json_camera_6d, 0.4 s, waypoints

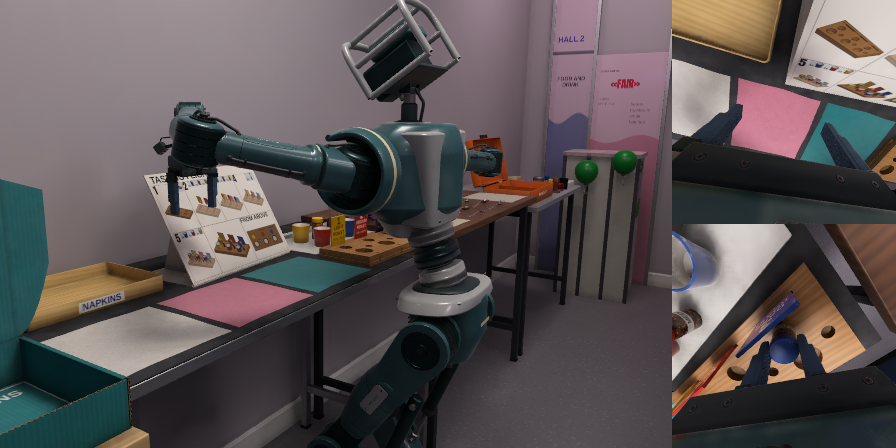R 175 -14 1902, -1 98 19, 90 -7 42, 36. L -333 -43 1365, 0 98 19, 52 -16 84, 110. Base. Camera 1263, 0 -98 -19
{"right": {"position": [0.175, -0.014, 1.902], "rotation": [-0.429, -0.176, 0.886, 0.903, -0.071, 0.423], "gripper": 0.036}, "left": {"position": [-0.333, -0.043, 1.365], "rotation": [-0.857, -0.102, 0.505, 0.515, -0.161, 0.842], "gripper": 0.110}, "base": [0.000, 0.000, 0.000]}

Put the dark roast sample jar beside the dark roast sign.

{"right": {"position": [0.175, -0.014, 1.902], "rotation": [-0.429, -0.176, 0.886, 0.903, -0.070, 0.424], "gripper": 0.051}, "left": {"position": [-0.333, -0.043, 1.365], "rotation": [-0.857, -0.102, 0.505, 0.515, -0.161, 0.842], "gripper": 0.110}, "base": [0.000, 0.000, 0.000]}
